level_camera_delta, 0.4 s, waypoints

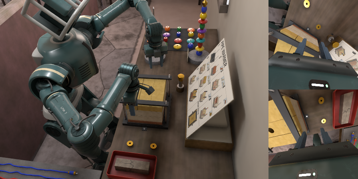R -68 779 726, 1 100 0, -19 1 -98, 48. L 49 780 1029, 0 100 0, 99 0 17, 46. Base. Camera 955, -6 68 73, 100 9 0

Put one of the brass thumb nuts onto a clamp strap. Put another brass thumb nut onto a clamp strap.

R470520460500500501501 L515510520499403499502 B500500500
